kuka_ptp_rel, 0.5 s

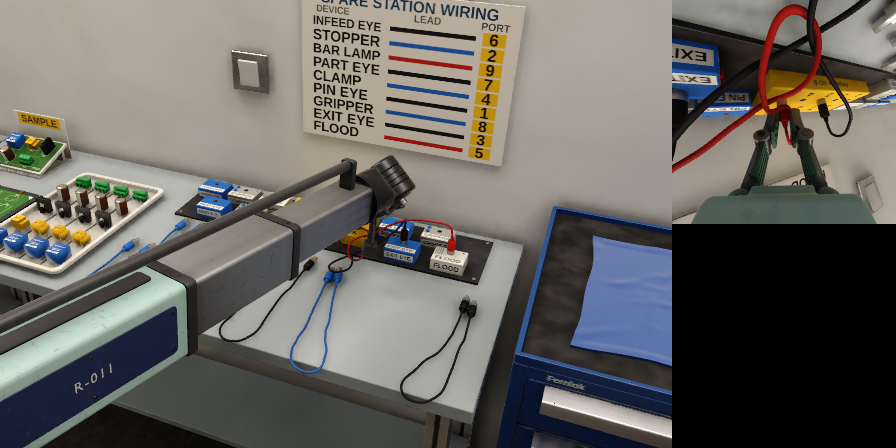R joints 12 84 175 175 40 -57 -51, 967 -69 65, 57 43 -70, -47 87 15, 14. Torso joints 684. Base. Camera -130 -475 753, 79 33 -52, 39 -92 1

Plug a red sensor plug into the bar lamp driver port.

PTP_REL {A1 0.01, A2 0.05, A3 -0.5, A4 -0.5, A5 0.01, A6 -0.01, A7 -0.01}
GRIP(27.8)
